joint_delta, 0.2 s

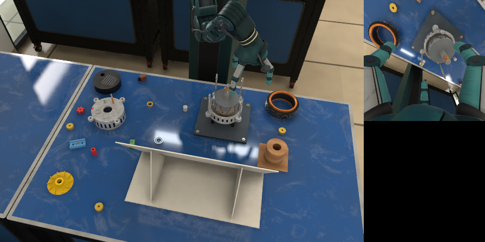R joints -48 22 117 39 -114 139, 292 333 200, 1 0 -100, 40 -92 1, 134, tips 0 -75 153, 65 37 153, -65 38 153. Torso joints 724. Base. Camera 1080 605 981, -52 -35 -78, -55 84 -1

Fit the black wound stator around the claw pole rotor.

R429496457490539473501t500500500i501500500m499500500 B500500500
